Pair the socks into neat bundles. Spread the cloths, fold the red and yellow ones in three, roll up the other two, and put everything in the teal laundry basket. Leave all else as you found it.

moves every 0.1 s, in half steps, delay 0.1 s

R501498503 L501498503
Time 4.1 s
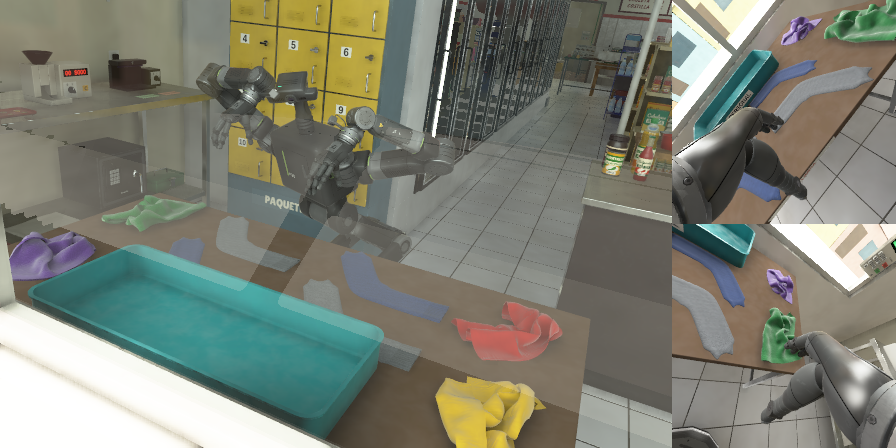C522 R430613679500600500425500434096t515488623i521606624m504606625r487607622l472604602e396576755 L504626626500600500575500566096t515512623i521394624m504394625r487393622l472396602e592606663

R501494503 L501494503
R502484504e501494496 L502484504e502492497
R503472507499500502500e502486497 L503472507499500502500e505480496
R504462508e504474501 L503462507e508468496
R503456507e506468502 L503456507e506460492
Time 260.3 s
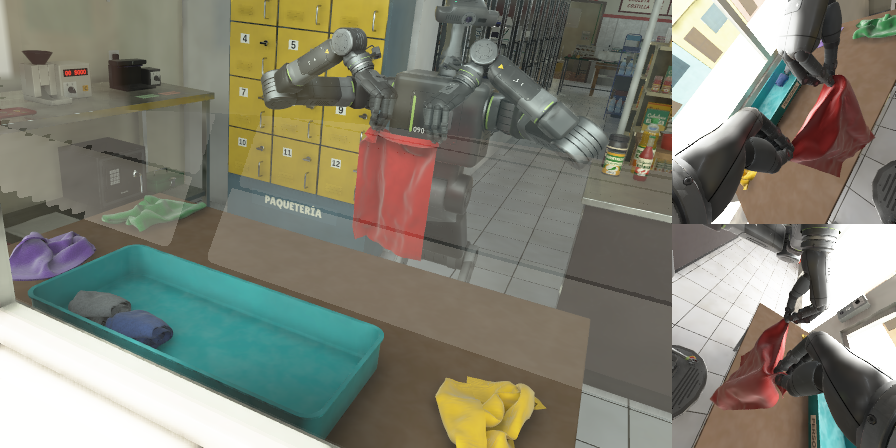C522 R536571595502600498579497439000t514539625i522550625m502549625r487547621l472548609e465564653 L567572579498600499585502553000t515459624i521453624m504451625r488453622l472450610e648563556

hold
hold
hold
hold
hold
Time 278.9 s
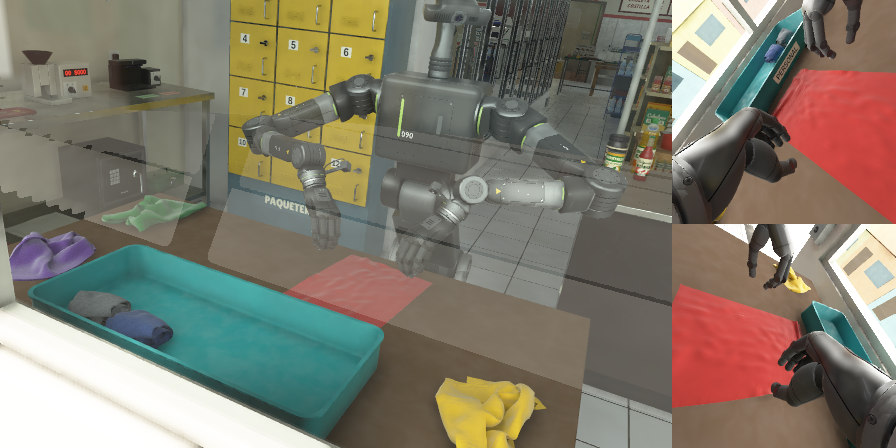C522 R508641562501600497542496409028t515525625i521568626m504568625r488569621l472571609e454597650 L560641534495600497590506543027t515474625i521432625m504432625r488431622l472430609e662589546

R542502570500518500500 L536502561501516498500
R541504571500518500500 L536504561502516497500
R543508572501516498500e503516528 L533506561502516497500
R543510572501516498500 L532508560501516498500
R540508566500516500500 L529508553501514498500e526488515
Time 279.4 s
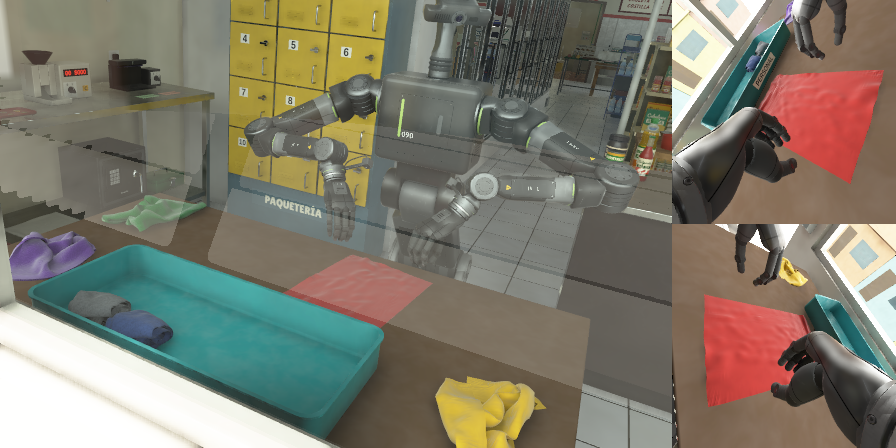C522 R519642580501600496528496404028t515525625i521568626m504568625r488569621l472571609e454601659 L569642550496600499595504530027t515474625i521432625m504432625r488431622l472430609e671586551

R536508558500514500500 L525508546501512498500
R527508542502510501500 L518508534501510498500
R519506530502506501500 L512506525501508498500
R509502516
L501500503
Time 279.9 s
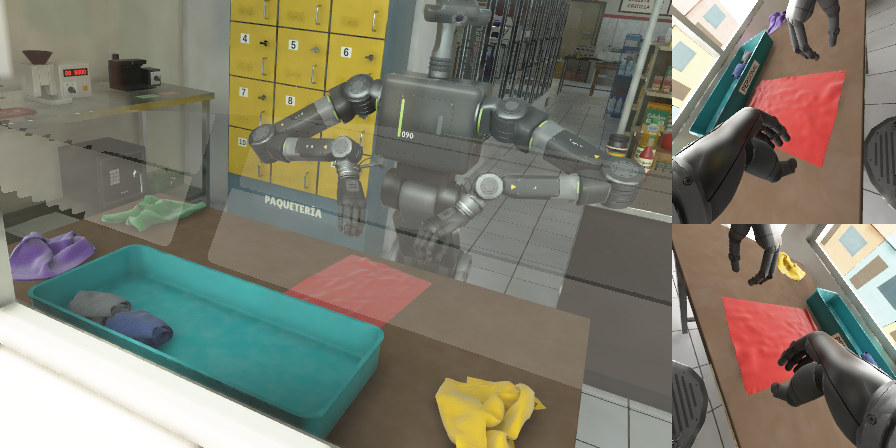C522 R526644592500600496518496402028t515525625i521568626m504568625r488569621l472571609e457607663 L574644560497600499598503521027t515474625i521432625m504432625r488431622l472430609e676585554

R498500499501500498500
hold
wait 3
R500500500 L498500499
R498502499
hold
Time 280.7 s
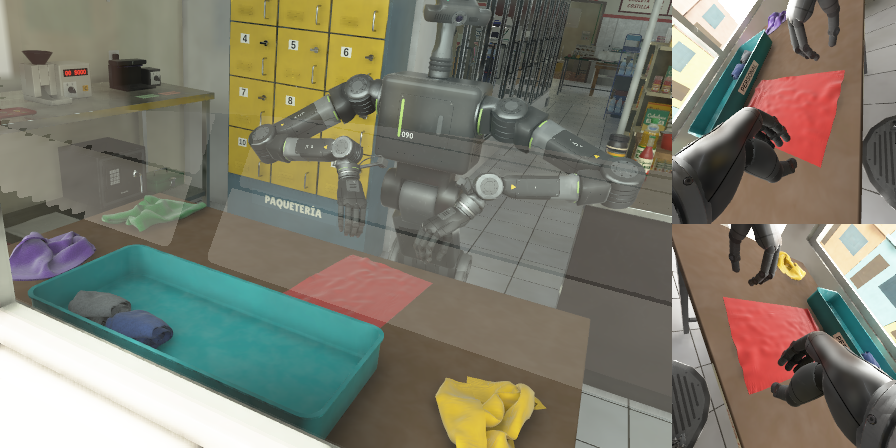C522 R526644592501600497518497402028t515525625i521568626m504568625r488569622l472571609e457608663 L574644560497600499598503521027t515474625i521432625m504432625r488431622l472430609e677585554

hold
R500500500500502500500 L499500502500498500500
R502506501500506500500 L499508502500494500500
R503514499500514500500 L498516503500488500500
R504526501500522500500 L496526507500478500500
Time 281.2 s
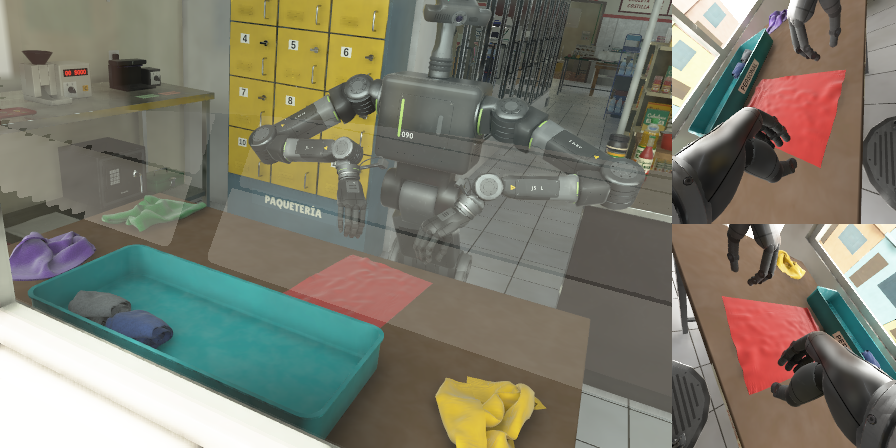C522 R527645592501600497516497401028t515525625i521568626m504568625r488569621l472571609e458608663 L574645560497600499597503523027t515474625i521432625m504432625r488431622l472430609e676585554

R506534502500530500500 L493532507500472500500
R506536502500534500500 L493536507500468500500
R506536499500532500500 L493536507500468500500
R506534499502530501500 L493534510500472500500
R504528501502526501500 L494530508500476500500
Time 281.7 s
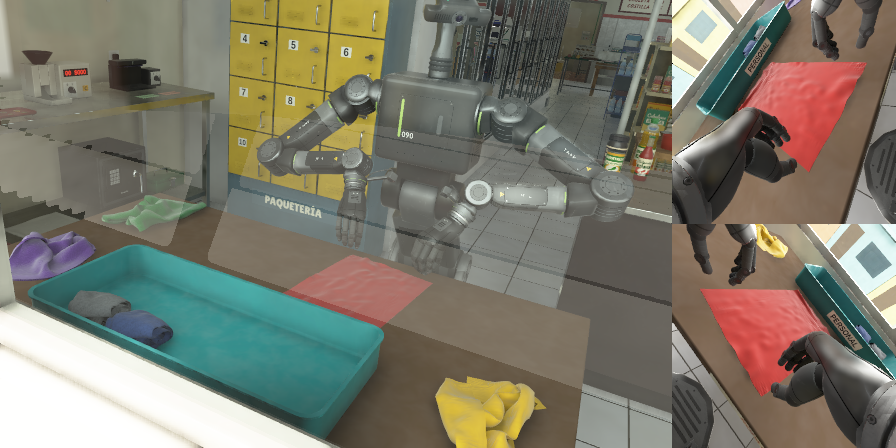C522 R528653592500600497491497400028t515525625i521568626m504568625r488569621l472571609e466619663 L573653561498600499589503545027t515474625i521432625m504432625r488431622l472430609e673595556

R503520499500518500500e519518496 L497522505500482500500
R502514501500512500500e511510498 L496514502500486500500
R500508500500506500500 L497506501
hold
L500500500
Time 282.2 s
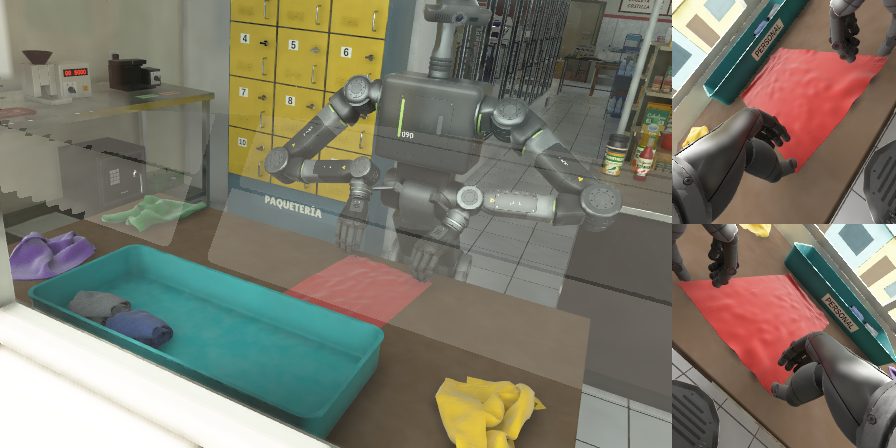C522 R529659592499600498476497403028t515525625i521568626m504568625r488569621l472571609e471624662 L572659563497600499581503559027t515474625i521432625m504432625r488431622l472430609e670602558

hold
hold
R500504500 L500504500
R498508499 L500508500
R498512499 L498510499
R498510499 L498510499
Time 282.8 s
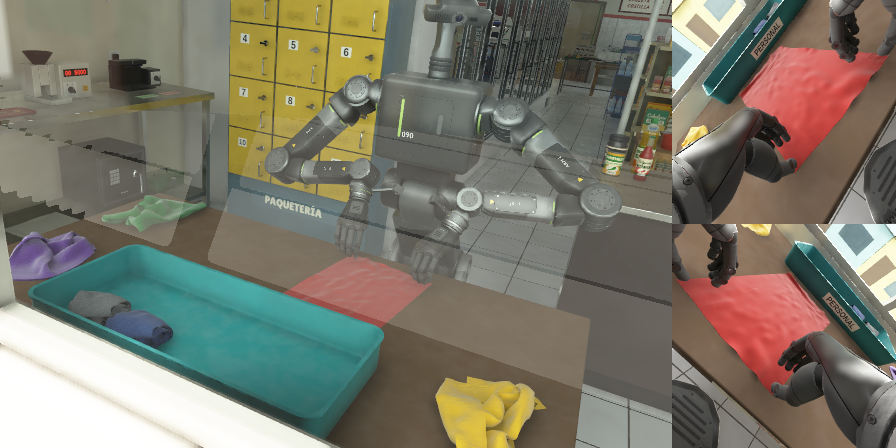C522 R529660592499600498476497403028t515525625i521568626m504568625r488569621l472571609e471624663 L572660563498600499581503558027t515474625i521432625m504432625r488431622l472430609e670602558

R498510499 L499510502
R498510499 L499510502
R498512499 L500512500
R498510499 L498512499
R498510499 L498510499
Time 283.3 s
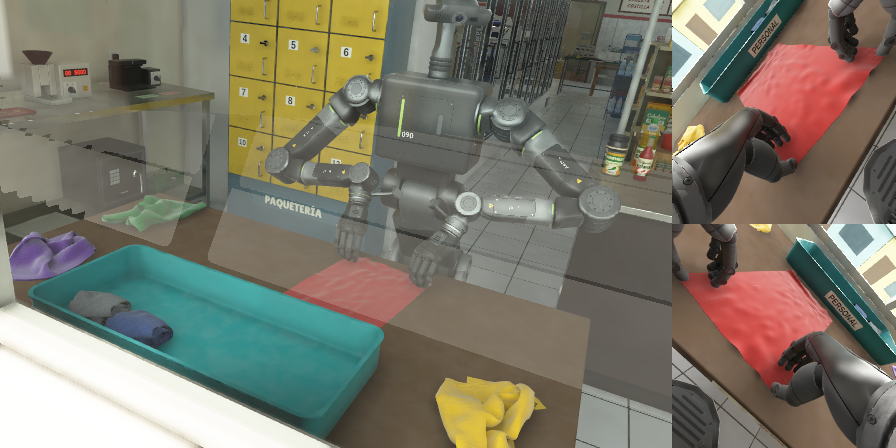C522 R529663592499600497476497403028t515525625i521568626m504568625r488569621l472571609e471624664 L572663563497600499581503558027t515474625i521432625m504432625r488431622l472430609e670604559

R498498499t500501500 L500498500
hold
hold
hold
hold
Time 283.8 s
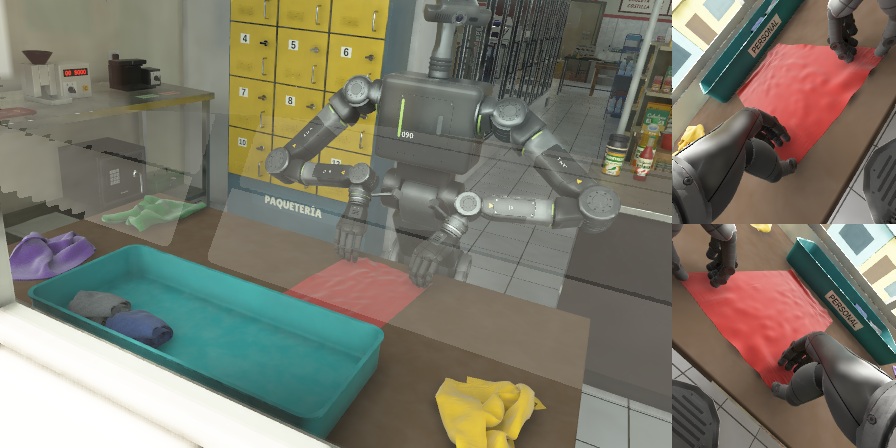C522 R529663591499600498476498403027t515526625i521568626m504568625r488569621l472571609e471624664 L572663563498600499581503558027t515474625i521432625m504432625r488431622l472430609e670604559

hold
R500500500 L498500499
R500502500 L498504499
R500506500 L498506499
R500508500
Rt501499500
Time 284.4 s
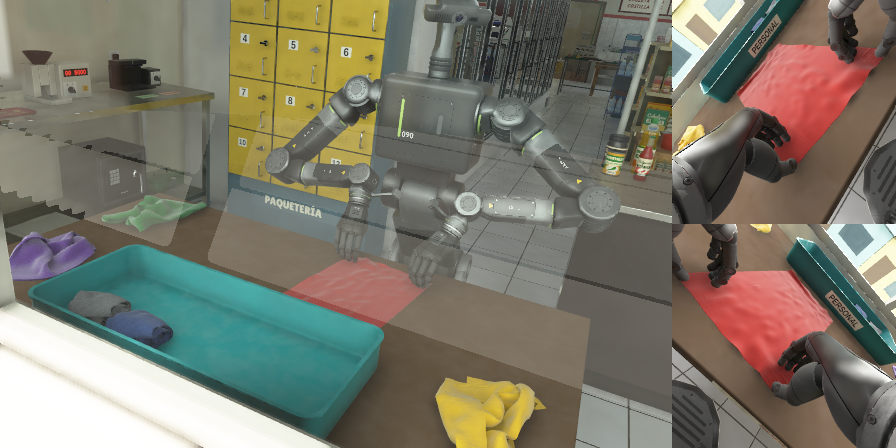C522 R529663592499600497476497403026t514526625i521568626m504568625r488569621l472571609e471624664 L572663563497600499581503558027t515474624i521432625m504432625r488431622l472430609e670604559

hold
Rt502498500
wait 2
Rt502500501i500497500m500497500r500498500l500498500 Lt500498500m500502500r500502500l500502500
R497506498t501503501i500494500m500495500r500495500l500495500 L497504498t500495500i500503500m500505500r500505500l500505500
R496506495i500494500m500495500l500495500 L496504495m500505500l500505500
R496506492t501505500i500494500m500494500r500495500l500495500 L494504494t500495500i500503501m500505500r500505500l500505500
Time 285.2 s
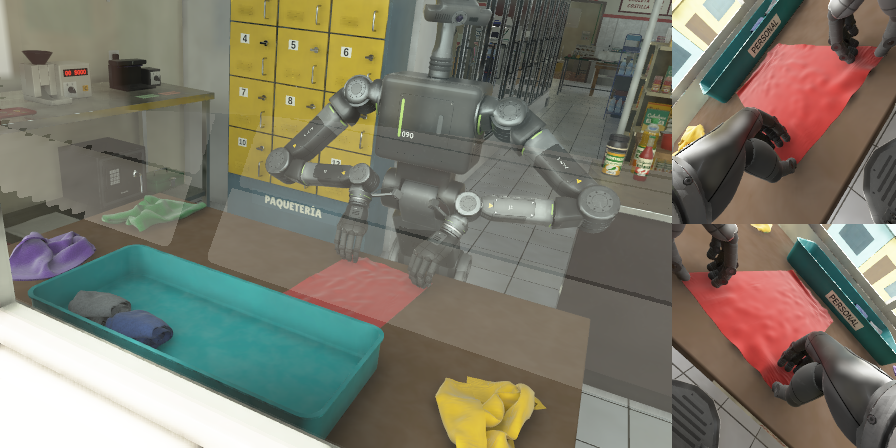C522 R529663592499600498476498403023t514527624i521565626m504565626r488566622l472569609e472624664 L572663563498600499581502558025t515473624i521433625m504434625r488433622l472432609e669604559

R496506492t501506500i500494500m500495500r500495500l500495500 L494504494t500496500i500503500m500505500r500505500l500505500
R496506492t501506500i500494500m500494500r500495500l500495500 L493504496t500496500i500504500m500505500r500505500l500505500
R496504492t501506500i500493500m500494500r500495500l501495500 L493504496t501495500i500506500m500505500r500505500l501505500
R496504492t501506500i500493500m500494500r500495500l501495500 L492504494t501495500m500505500r500505500l501505500
R496504492t501506499i500493499m500494499r500495500l500495500 L493504493t501495500i500505500m500505500r500505500l500505500
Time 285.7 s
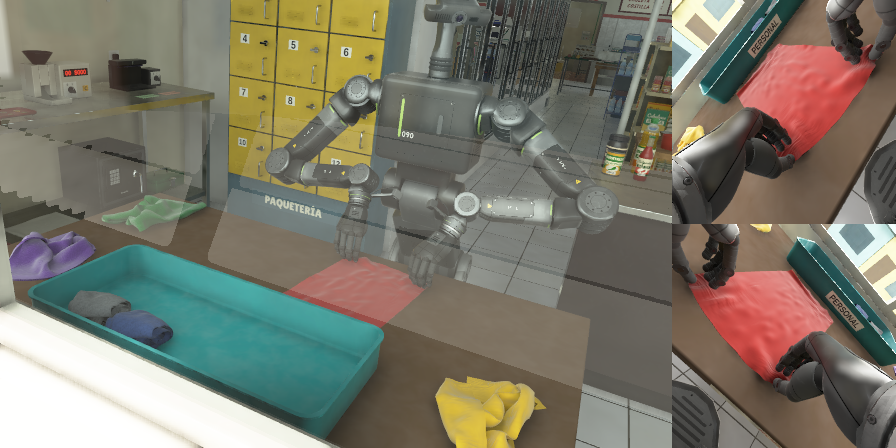C522 R529663590499600498476498403008t514533625i521556626m504556626r488559622l472561609e472624663 L571663562498600499581503558012t514467624i521439625m504442625r488441622l472440609e669604558

R496504492t500506499i500493498m500494499r500495500l500495500 L494504494t500495500i500506500m500506500r500505500l500505500
R496504492t500505500m500495500r500495500l500495500 L496504495t500495500i500506500m500506500r500505500l500505500
Rt500505498m500499499r500493500l500493500 L496506495t500494500i499506500m500506500r500505500l500505500
R498506496t502520492i499488495m501495497 Lt500494500i499506499m500505500r500505500l500505500
Rt504533484i498481491m501491495 Lt500494500i500506499r500504500
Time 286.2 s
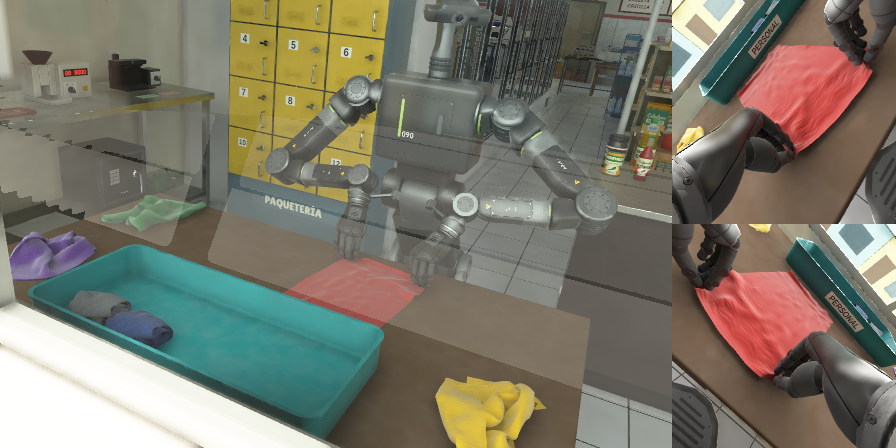C522 R528663589499600498476497403000t515536625i521551626m504550626r487550622l472552609e472624662 L570663561497600499581503558000t515460625i521447626m504451626r488449622l472448609e668605558

Rt505538481i497478490m501489495 L501504498t500493499
R498504499 Lt502486495i499509497m500504498
Lt503471487i498516492m501507495
Rm502489494 Lt505459479i497522489m501511493
Ri497480490 L498504499
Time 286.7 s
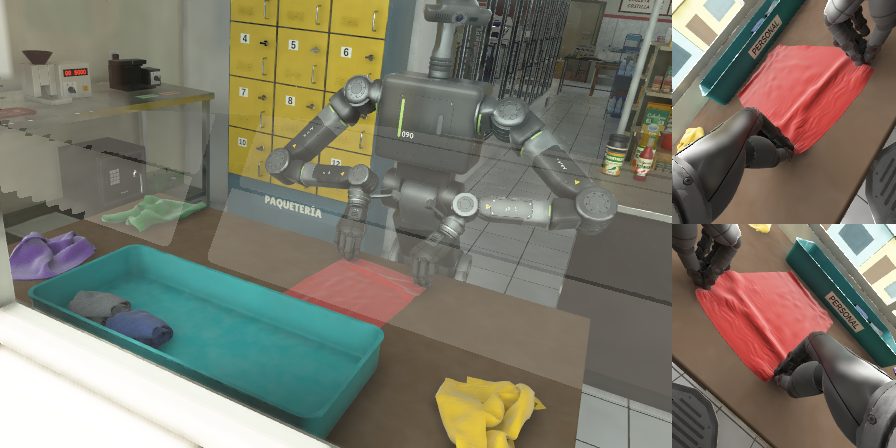C522 R528663589499600497476497403000t514538625i521548625m503550626r488547622l472549609e472624662 L570663561497600499581503558000t514457625i521451625m504454625r488453622l472451609e668605558

Rt506537480
Rt506538480
hold
L498502499
R497496498503502499500 L498494496501500498500
R495486497506502499500 L494484494502498497500
R492472490508500498500 L491472489504498493500
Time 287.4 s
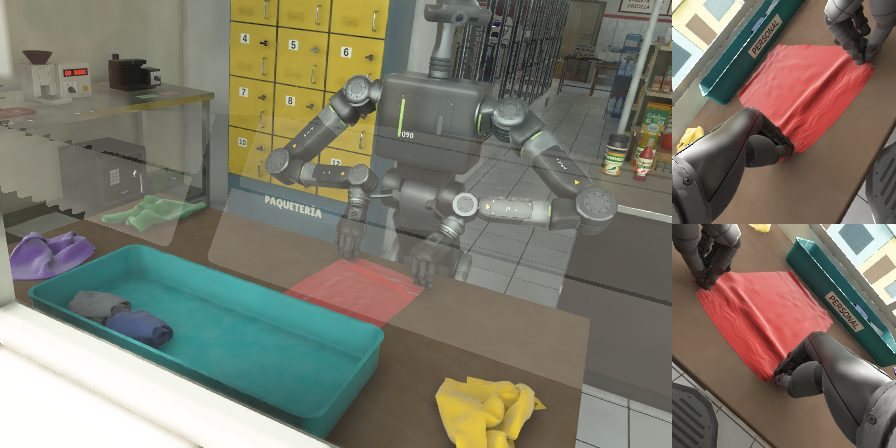C522 R528663589499600498475498403000t514538624i521547625m502549625r488547622l472549609e472624662 L570663561498600499581502558000t515454625i522450626m506454625r488453622l472451609e667605557

R490462486508500498500t507532482 L487464484506500492500
R488460482509502497500m504488494 L486462481507500490500
R486462481511502498500 L485464480507498490500
R484466477511502498500 L482464476507498490500t500503500i499500500m498496500r500496500l500496500
R482466473511502498500 L481466475506498492500
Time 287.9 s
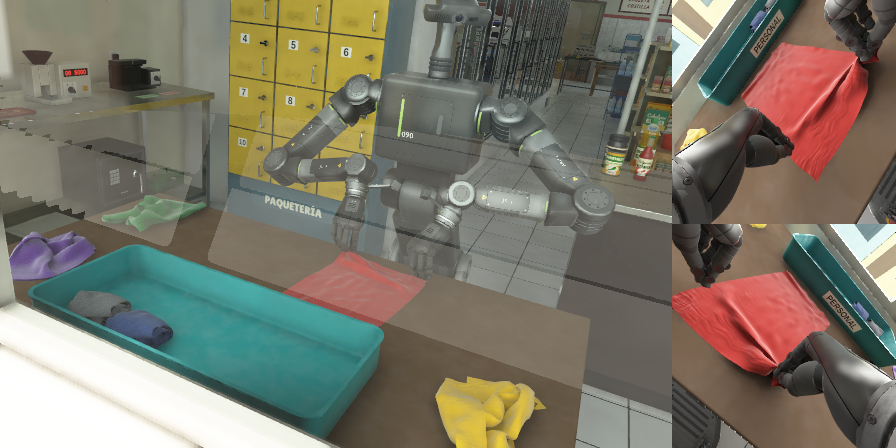C522 R525655586501600506474506404000t513544623i521545624m501550625r488547622l472549609e471622655 L567655557505600504580494559000t515454624i522450626m506454625r488453622l472451609e662602552

R480472469509502497500 L480472472506498492500
R480476469509502497500 L479476471506498492500t500497498i500503499m500499500
R478480468509500497500 L475478469506500492500t501493497i500505498m500501500
R479482467509500497500 L475482469506500492500t501495498i500503499m500501500
R480486469508502498500e496482471 L477488470506498492500t501497499
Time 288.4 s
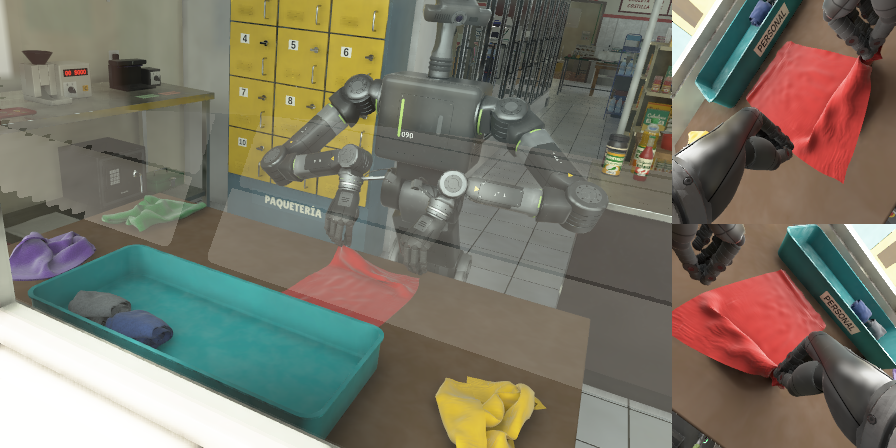C522 R521648578504599515473516405000t513544623i521545624m502550625r488547622l472549609e470619646 L562648550513599509579484560000t514457624i522449626m504450625r488449622l472447609e653599546

R482490473508502498500 L482490473504498493500i500502499
R486494478t507532482 L485492480503500495500
R488496485503500499500 L490496486502500497500
L494498494
R498498499
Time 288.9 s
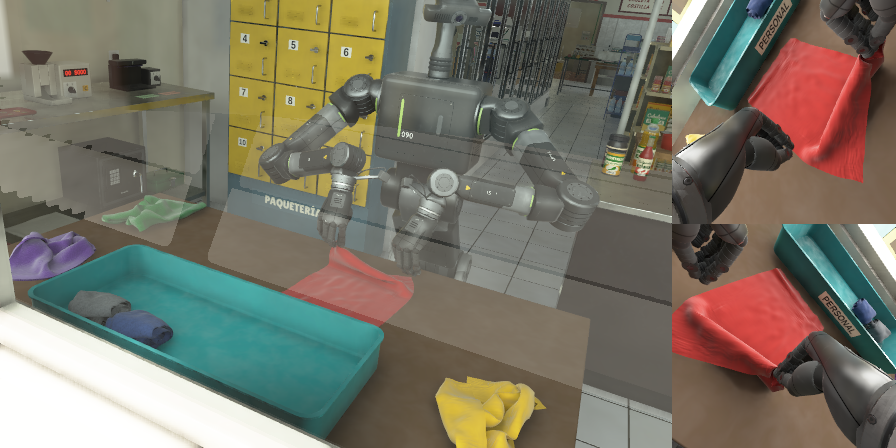C522 R516646571506597521473522406000t513544623i521545624m502550625r488547622l472549609e469616641 L558646543518597513577477559000t514457624i522448626m504450625r488449622l472447609e646597543

R502498501500500500500
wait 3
R501498503
L501498503
hold
R501498503
hold
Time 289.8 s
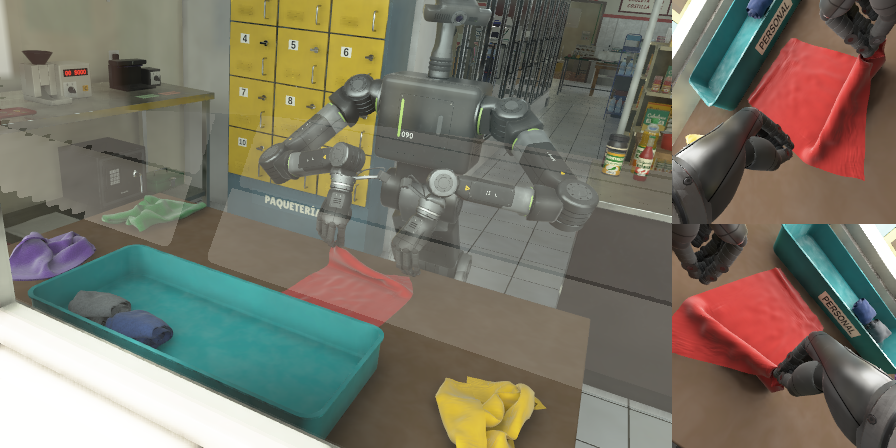C522 R516646571506597522473523407000t513544623i521545624m502550625r488547622l472549609e469616640 L557646543518597513577477560000t514457624i522448626m504450625r488449622l472447609e646597543

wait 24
R506498509 L506496506499500502500t500497499
R511500519497500501500 L511494512497500505500t500502499i500497500m500496500r499496500l500496501
R519502530492498502500 L518494520494502508500t500514500i500487501m500486501r499486501l499486501e532494507
R523506537489498502500 L522496525492502512500t500523501i501477502m499482501r500482500l499483500
R523508537491498503500 L524496528491502513500t500521500i500479500m500482500r501481500l500486500
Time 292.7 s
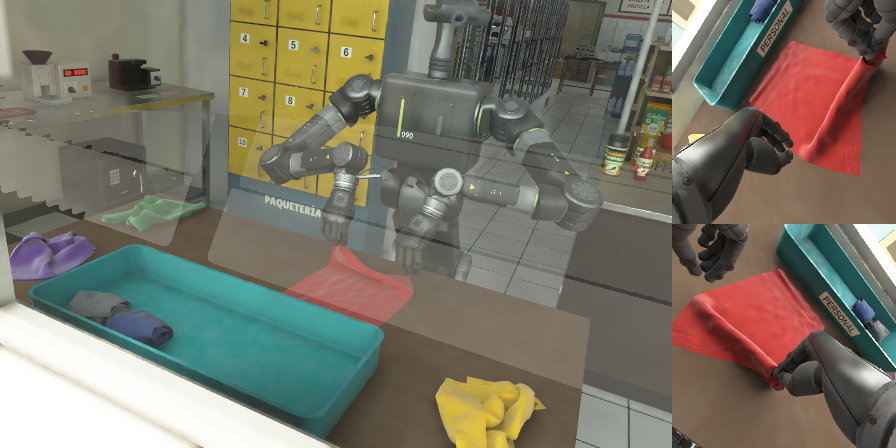C522 R519646575505598518473519406000t513544623i521545624m502550625r488547622l472549609e469617643 L560645545514598511578482559009t514465624i522440626m504442626r487440622l471438610e650597544

R523510535492498502500 L524498533492502512500i499489499m501488500r501489499l500488499
R520516531492498502500 L525504534492502512500l501493499
R519522530491500503500 L524512536492502509500t500501500
R517526528491500503500 L524516536492500509500r500499500
R515528527490498500500 L523516535493500510500t501499501i499501500
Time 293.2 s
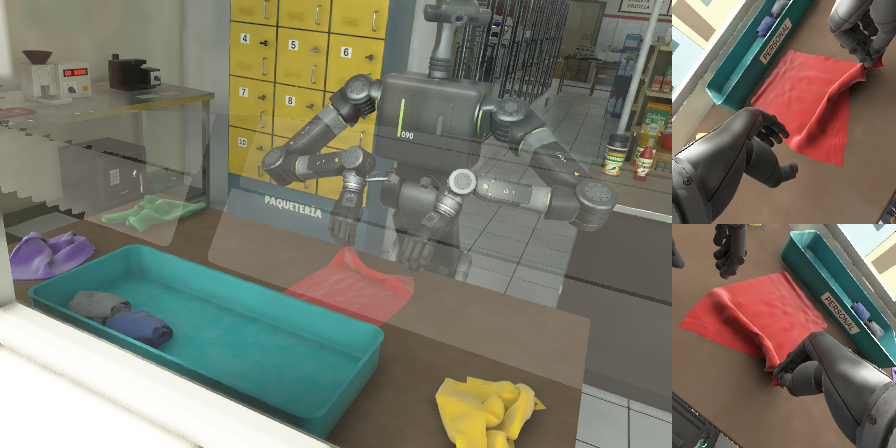C522 R524651583502599510474510404000t513544623i521545624m502550625r488547622l472549609e470621650 L566647554504600503580495559041t514481624i522425626m504427626r488426621l472424609e661598549

R515530525489498502500 L519518530496500507500m500499499
R511532522489498502500 L514520526497500505500
R509532518491498503500 L511520519
R507530514492500502500e502504526 L507518514499502502500
R507524512493500503500 L504514508499502502500
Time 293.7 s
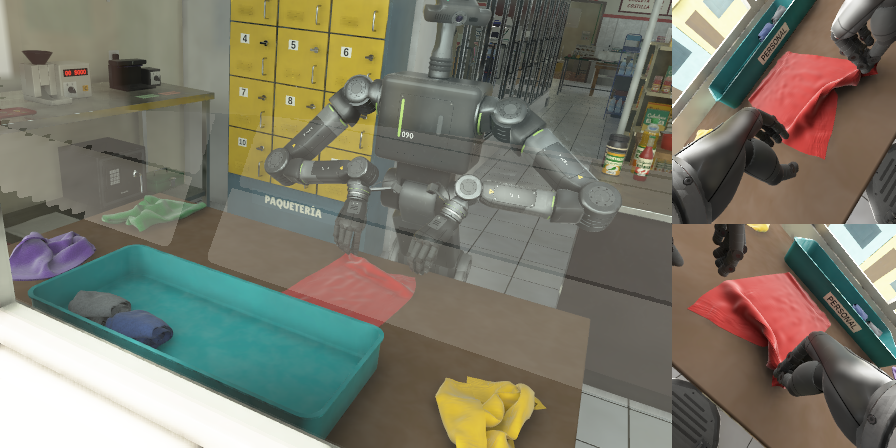C522 R528659589500600501475501403000t513544623i521545624m502550625r488547622l472549609e471624659 L570652560499600499580502559040t515480625i521426626m504426625r488425622l472424609e667601555

R503516507494500501500 L502510504
hold
R499502502 L499500502
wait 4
L498500499
R499500497 L498500496
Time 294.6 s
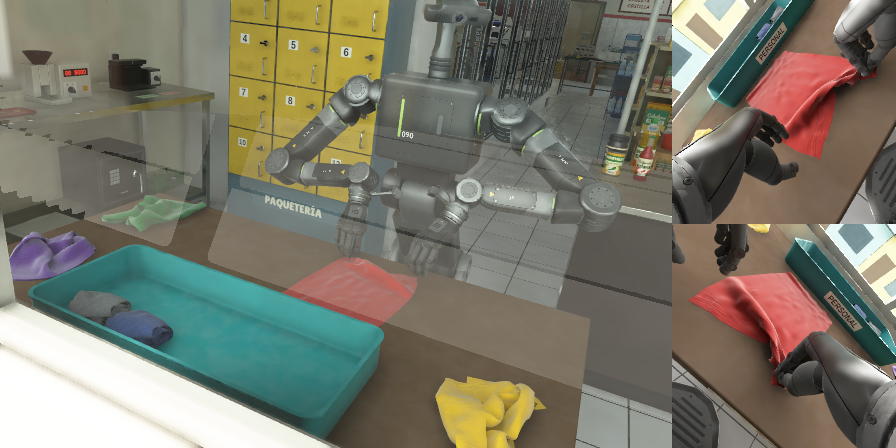C522 R528662590500600498475498403000t513544623i521545624m501550625r488547622l472549609e472624662 L571654561498600499581502559040t515480625i521426626m504426625r488425622l472424609e668602556

hold
L498498499
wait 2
L495502504t500498499i500503499r500502500l500502500
L491504506t500494499i500505499m500501500
L487508508t500499500i500501500
